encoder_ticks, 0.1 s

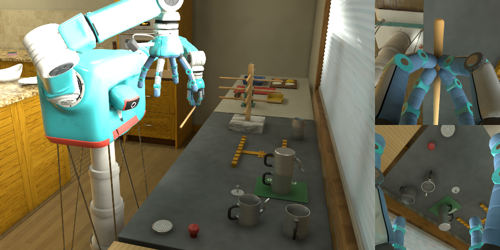R joints 109 80 -74 94 -63 111 133, 409 -348 463, 0 0 -100, 0 100 0, 126, tips 0 -73 123, 72 0 123, 0 72 123, -72 0 123. L joints 56 100 -57 137 -83 78 101, 297 371 209, 0 -1 -100, 65 76 -1, 7, tips 0 10 121, 10 0 122, 0 -11 122, -11 0 122. Torso joints 542. Base. Camera 701 -1178 664, -26 91 -33, 96 28 0
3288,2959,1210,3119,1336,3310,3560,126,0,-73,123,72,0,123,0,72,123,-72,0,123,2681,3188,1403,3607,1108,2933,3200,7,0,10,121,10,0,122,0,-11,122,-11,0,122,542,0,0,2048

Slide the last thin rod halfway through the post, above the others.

3288,2959,1210,3119,1335,3309,3559,126,0,-73,123,72,0,123,0,72,123,-72,0,123,2652,3324,1406,3590,1179,2891,3156,0,0,-9,107,-19,0,98,0,19,97,19,0,97,542,0,0,2048
